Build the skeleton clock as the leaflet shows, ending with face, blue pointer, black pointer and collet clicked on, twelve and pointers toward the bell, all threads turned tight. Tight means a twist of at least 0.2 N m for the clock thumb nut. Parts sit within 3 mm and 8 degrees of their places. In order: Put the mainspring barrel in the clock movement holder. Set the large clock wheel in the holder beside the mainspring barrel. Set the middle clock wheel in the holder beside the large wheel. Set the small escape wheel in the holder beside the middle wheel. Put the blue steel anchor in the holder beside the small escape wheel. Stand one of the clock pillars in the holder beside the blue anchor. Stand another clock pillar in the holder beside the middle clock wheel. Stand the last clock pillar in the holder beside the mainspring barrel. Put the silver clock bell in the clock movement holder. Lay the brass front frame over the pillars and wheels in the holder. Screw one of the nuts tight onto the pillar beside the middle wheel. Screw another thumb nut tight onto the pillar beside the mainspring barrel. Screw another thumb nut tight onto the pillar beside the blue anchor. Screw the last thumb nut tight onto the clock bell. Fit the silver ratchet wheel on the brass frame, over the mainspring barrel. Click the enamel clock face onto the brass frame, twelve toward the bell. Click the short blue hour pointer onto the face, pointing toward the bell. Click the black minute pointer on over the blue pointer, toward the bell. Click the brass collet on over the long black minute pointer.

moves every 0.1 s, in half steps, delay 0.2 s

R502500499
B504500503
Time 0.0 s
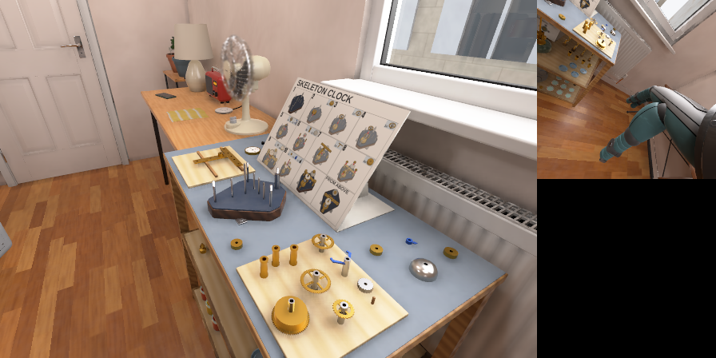C530 R417559249500600500600500509081t513490603i518589604m503590605e355473300

B513499511
B525499522
B537499533
B547498542
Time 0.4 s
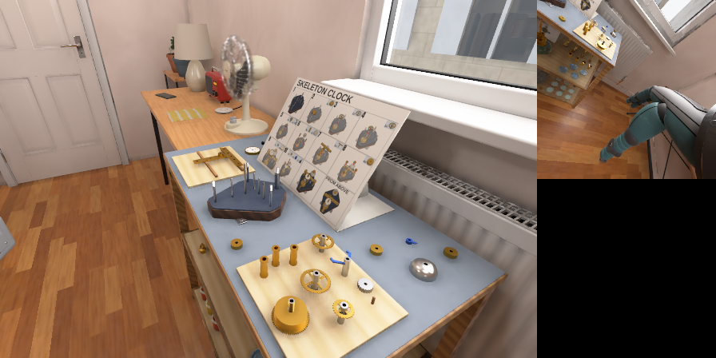C530 R422558251500600500599500511081t513490603i518589604m503590605e357473300

B556498549
B561499554
B564499556
B564499556
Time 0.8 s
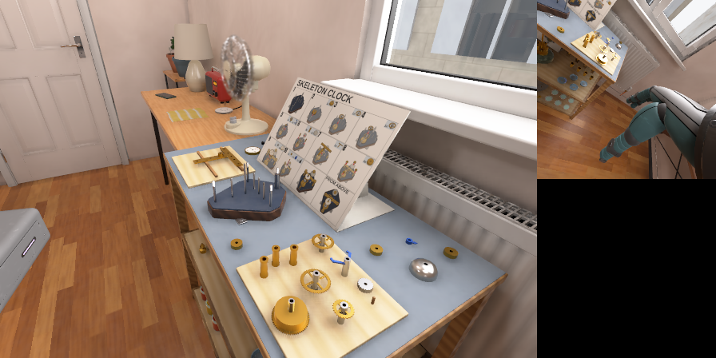C530 R450559264500600500597500524081t513490603i518589604m503590605e377473304

B561499554
B555499549
B547499541
B537499533
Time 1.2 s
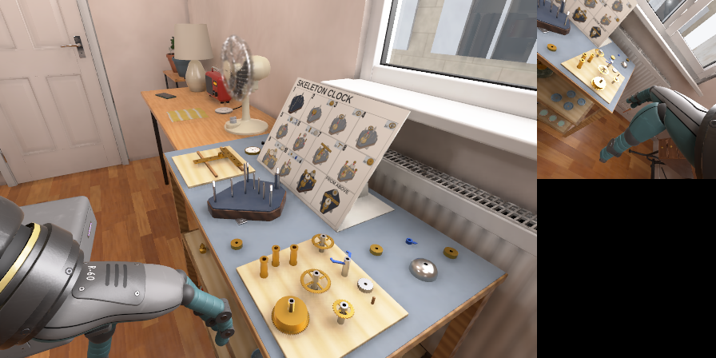C530 R482559287500600500592500540081t513490603i518589604m503590605e403473314

B525499523
B512499511
hold
hold
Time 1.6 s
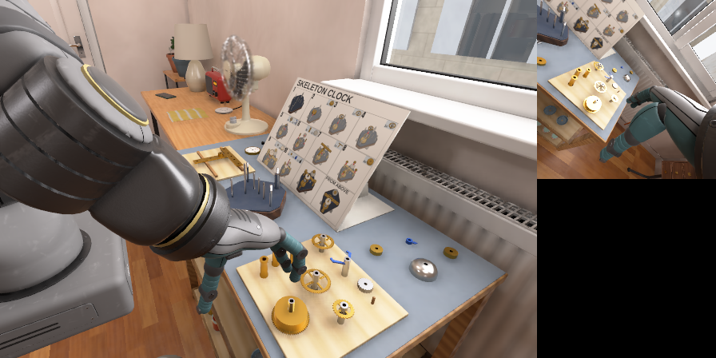C530 R497559301500600500588500548081t513490603i518589604m503590605e418473322

hold
hold
hold
R500506500e500506500
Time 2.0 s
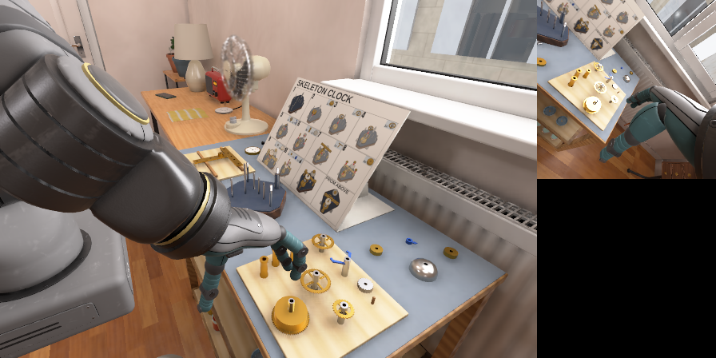C530 R497559300500600500588500548081t513490603i518589604m503590605e419473323

R500520500e500520500
R503538501e502536499
R503556501e503548498
R503564501e504554495
R500562500e503556498
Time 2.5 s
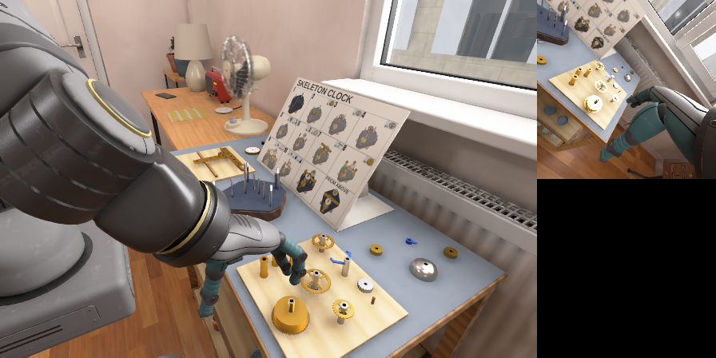C530 R497561300500600500588500548081t513490603i518589604m503590605e419475323

R500556500e500556500
R500552500e498556501
R501544502e495554503
R503530501e495540503
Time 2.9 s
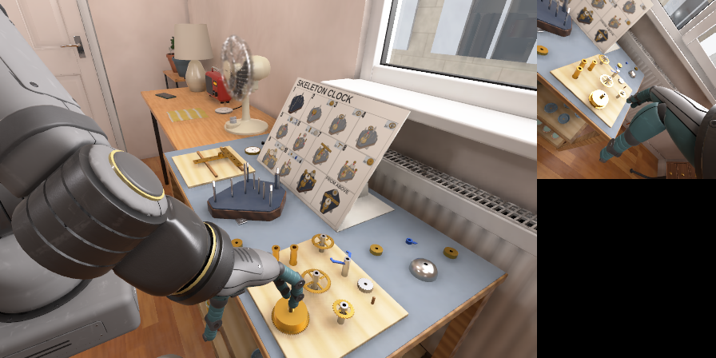C530 R497572300500600500588500548081t513490603i518589604m503590605e420484322

hold
R502504499
hold
hold
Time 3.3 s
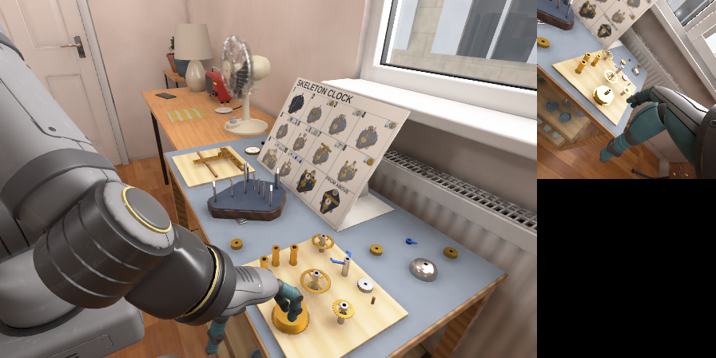C530 R497577300500600500588500548081t513490603i518589604m503590605e419491323

hold
hold
Ri501500500m501500500
Ri502500500
Rm502500500
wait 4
R502494503500494500500t500504501i500493501m500496500
R507488507500488500500t500509501m500490500
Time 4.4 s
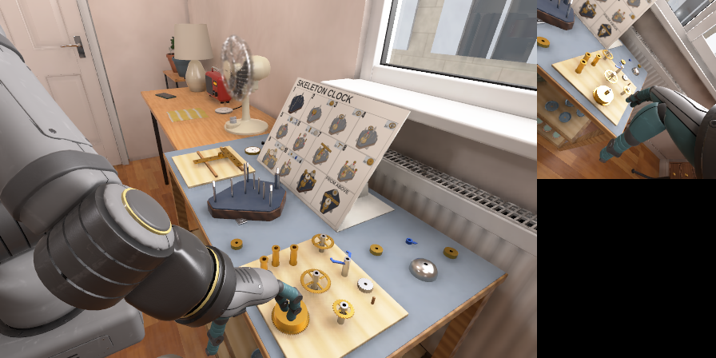C530 R497578300500600500588500548081t513490603i520589604m505590605e419491323

R511486514500478500500t500508501i500493501m500490500
R516490518500470500500t500506500i500495500m500495500
R519494523500462500500t500504500i500498500
R520498525500456500500t500516501i500492501m500493500
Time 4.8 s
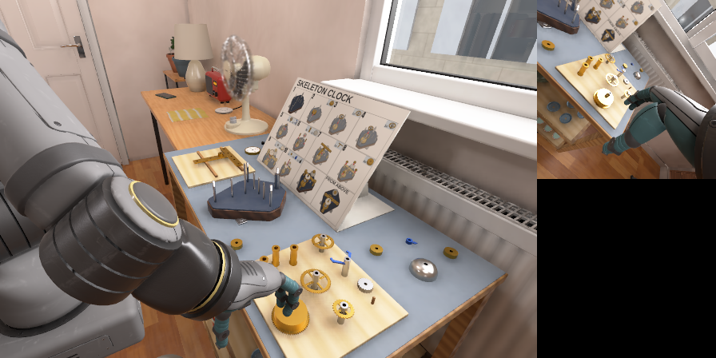C530 R498576302500600500584500555071t513498605i520581606m505580605e419491322

R521500527500452500500t500504500i500499500m500498500
R522504529500452500500t500498500
R522504529500450500500i500503499
R522506529500450500500
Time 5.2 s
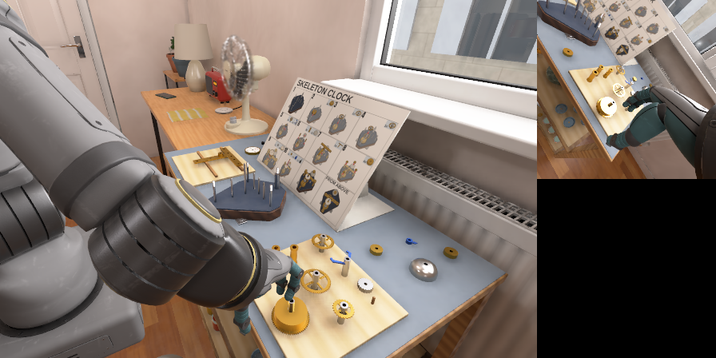C530 R501575306500600500568500574057t513507605i520576606m505577605e424492319

R524508527500452500500m500501500e540516470
R522508529500452500500
R522510529500452500500
R522510529500452500500
